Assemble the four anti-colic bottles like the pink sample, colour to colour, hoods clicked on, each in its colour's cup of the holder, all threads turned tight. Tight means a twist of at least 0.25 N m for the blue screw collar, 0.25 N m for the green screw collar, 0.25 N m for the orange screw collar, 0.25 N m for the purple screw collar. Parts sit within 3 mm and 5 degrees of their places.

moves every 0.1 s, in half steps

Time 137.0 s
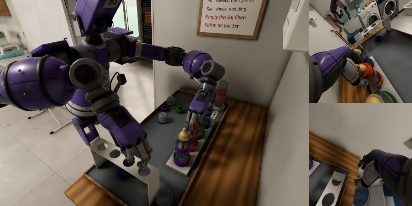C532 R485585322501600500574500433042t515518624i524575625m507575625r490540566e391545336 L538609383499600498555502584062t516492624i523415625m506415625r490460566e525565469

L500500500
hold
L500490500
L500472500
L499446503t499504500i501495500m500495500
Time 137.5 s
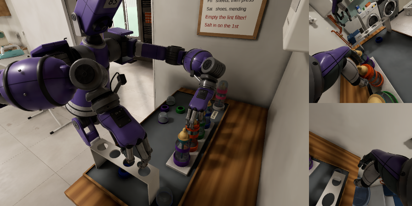C532 R485585322501600500574500433042t515518624i524575625m507575625r490540566e391545336 L538605383499600498555502584062t516492624i523415625m506415625r490460566e525564469

L496422509
L490426533500496500500e514462541
L476460574500490500500e525482598
L467504609500484500500t500501500e523506637
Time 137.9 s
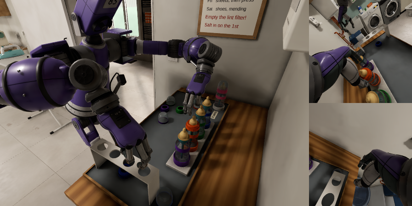C532 R485585322501600500574500433042t515518624i524575625m507575625r490540566e391545336 L535594393500600498551502586070t515496624i524410625m506410625r490460566e528557479

L463532621500482500500e511520647
L463546616501480502500e497520640
L463558614502478503500
L465558612501476502500
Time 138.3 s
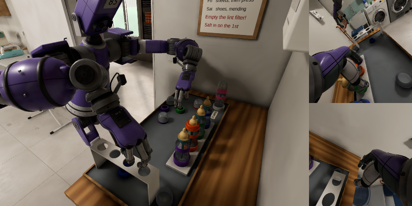C532 R485585322501600500574500433042t515518624i524575625m507575625r490540566e391546336 L527603417500600498537502593071t515496624i524410625m506410625r490460566e528562509

L465556612503476501500
L463558614503476501500
L463560614501476502500
L465562612501478502500
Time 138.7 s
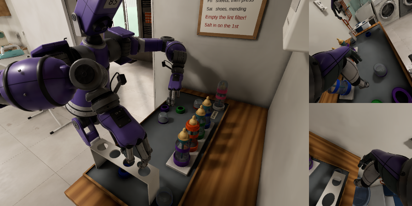C532 R485585322501600500574500433042t515518624i524575625m507575625r490540566e391546336 L520615441501600499520501598071t515496624i524410625m506410625r490460566e518564534

L466566610501480502500
L467570601503482501500
L474572585503484501500
L480568562501488502500
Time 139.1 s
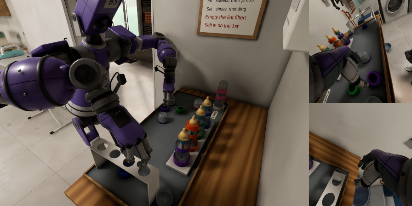C532 R485585322501600500574500433042t515518624i524575625m507575625r490540566e391546336 L514629460500600500507500600071t515496624i524410625m506410625r490460566e504561553

L489560538
L495544518500498500500
L500522504
hold
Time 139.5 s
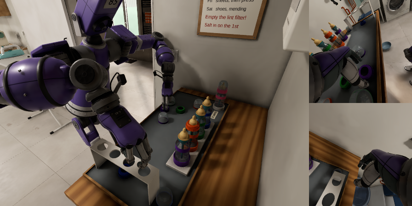C532 R485585322501600500574500433042t515518624i524575625m507575625r490540566e391546336 L513637464500600499506501600071t515496624i524410625m506410625r490460566e501561555

hold
hold
L497514499500498500500
L497528499t500496500i500504500m500503500
L496534500503498501500i500502500m500501500
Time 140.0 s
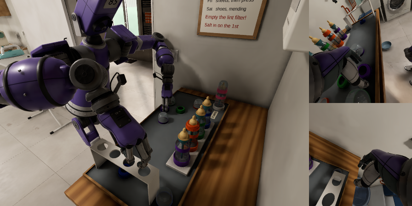C532 R485585322501600500574500433042t515518624i524575625m507575625r490540566e391546336 L512640464500600500505500600068t515495624i524412625m506411625r490460566e501562554

L497526499t500490500i499505500m500504499r500500498
L497516499t500496500i500504500m500504500r500500501
Lt500495500i500510500m500509500r500500501
Lt500496500i500506500m500510500r500500501
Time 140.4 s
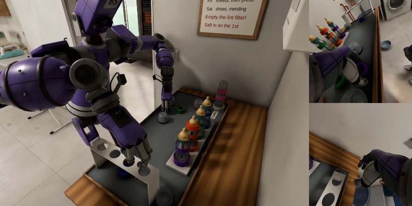C532 R485585322501600500574500433042t515518624i524575625m507575625r490540566e391546336 L512643464500600501504499600055t515489624i524419625m506418625r490460566e503564553

Li500505500m500505500
Lt500499500i500501500m501500500
Lt501490499i499504499m500503499r500500498
Lt501482498i499508499m500508498r500500497
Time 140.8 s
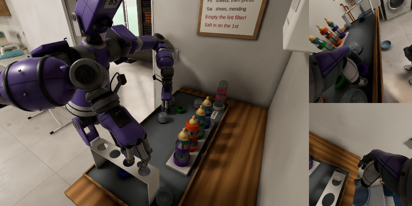C532 R485585322501600500574500433042t515518624i524575625m507575625r490540566e391546336 L512643464500600501504499600052t515488624i524421625m506420625r490460565e502564553

L500496500t501477497i499511499m499510498
L500478500500498500500t501479497r500500497
L501456494500494500500t501478497i499512499m500512498r500500497
L502430477500484500500
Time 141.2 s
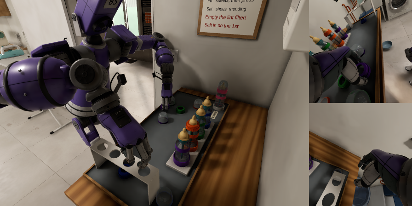C532 R485585322501600500574500433042t515518624i524575625m507575625r490540566e391546336 L512637463500600501501499600050t515487624i524421625m506421625r490460561e501562554

L505416456500472500500r500500497
L509412428500462500500t502477496
L512416404500454500500r500499497e566514432
L516426388500446500500e586520397
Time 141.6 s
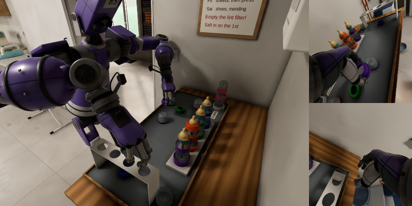C532 R485584322501600500574499433042t515518624i524575625m507575625r490540566e391545336 L514619447500600501473499596050t515487624i524422625m506421625r490459558e509563547

L517438382499442498500e590520369
L515448379498440501500r500499498e583524347
L516448376497438499500e569512330
L515452379500438500500e550500321
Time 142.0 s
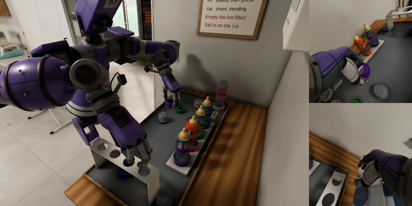C532 R485585322500600500574500433042t515518624i524575625m507575625r490540566e391545336 L518608422500600500436500577050t515487624i524422625m506421625r490458556e525567518

L514452377500438500500e530488317
L515452379500440500500e508480324
L516452376499440498500e488474325
L516454376501442497500e469466337
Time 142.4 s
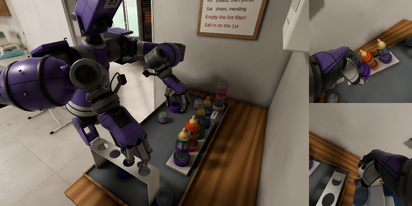C532 R485585322501600500574500433042t515518624i524575625m507575625r490540566e391545336 L521598397500600500410500543050t515487624i524422625m506421625r490458556e528563481

L514458377502446499500e455442348
L515468379500452500500e443428363
L517476382499458498500e429442374
L514510403499468498500e431478399
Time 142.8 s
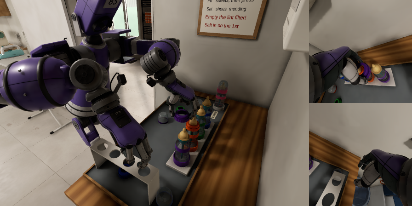C532 R485585322501600500574500433042t515518624i524575625m507575625r490540566e391545336 L524591372500600501401500511050t515487624i524422625m506421625r490458556e516551451

L511550429499480498500e444502427
L510570460498490501500e469520458
L507562486
L504542500
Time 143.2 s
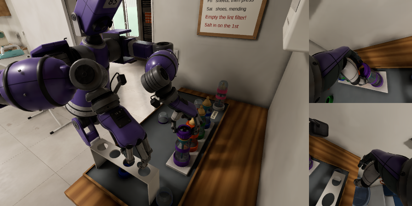C532 R485585322501600500574500433042t515518624i524575625m507575625r490540566e391545336 L525603365500600501400500504050t515487624i524422625m506421625r490458556e508553441

L501518502
L500504500499500498500
hold
hold
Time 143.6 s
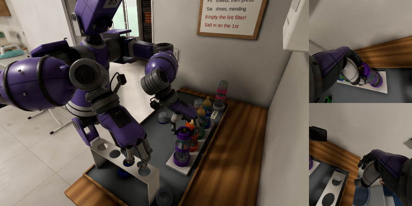C532 R485585322501600500574500433042t515518624i524575625m507575625r490540566e391545336 L525604365500600500400500504050t515487624i524422625m506421625r490458556e509554441

L501504502499500503500
L500508500498500504500
L500512500
L500516500
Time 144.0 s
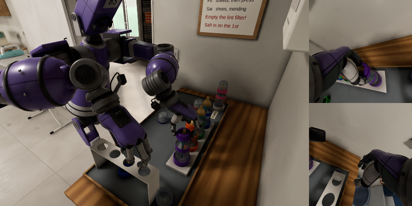C532 R485585322501600500574500433042t515518624i524575625m507575625r490540566e391545336 L525606365499600499400499504050t515487624i524422625m506421625r490458556e509555442

L500518500
L500516500
L500512500
L500510500
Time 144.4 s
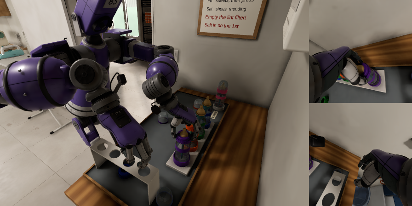C532 R485585322501600500574500433042t515518624i524575625m507575625r490540566e391545336 L525609365499600499400499504050t515487624i524422625m506421625r490458556e509557442

L500508500
L500508500
hold
hold
L501506502501528502500
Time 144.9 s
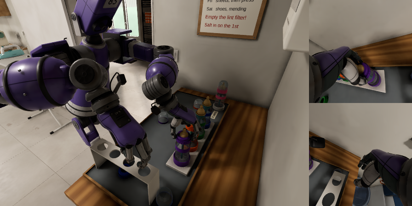C532 R485585322501600500574500433042t515518624i524575625m507575625r490540566e391545336 L525609365499600499400499504050t515487624i524422625m506421625r490458556e509558441

L500508500501558502500e539496546
L501508502500584500500e549496566
L501508502500600500500e549502573
L498508501501608502500e545510574
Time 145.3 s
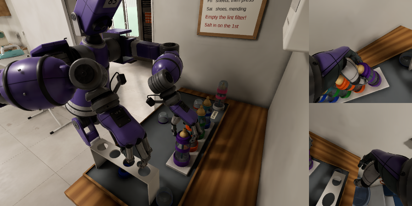C532 R485584322501600500574499433042t515518624i524575625m507575625r490540566e391545336 L525610365499600500416499554050t516487624i524422625m506421625r490458556e518557453

L498508501501608502500e535514563
L501508502499602503500e524516549
L501508502498596501500e514512529
L501508502498592501500e504518510
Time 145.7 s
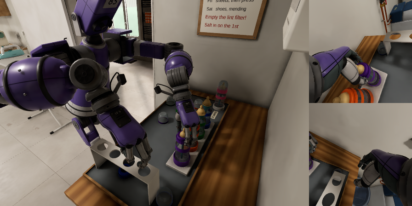C532 R485585322501600500574500433042t515518624i524575625m507575625r490540566e391545336 L525610365499600501473499596050t516487624i524422625m506421625r490458556e523559462

L501508502500592500500
L501508502501592502500
L501508502501594502500
L501508502501592502500
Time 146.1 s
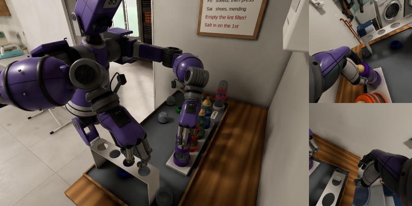C532 R485585322501600500574500433042t515518624i524575625m507575625r490540566e391545336 L525610365499600502535499593050t516487624i524422625m506421625r490458556e520564457

L500508500500578500500
L497508499500558500500t500482497i499509499m499508498r500499500
L498504501500532500500t500493500i500503500m500503500
L500500500t500501500i500499500m500499500r500501500
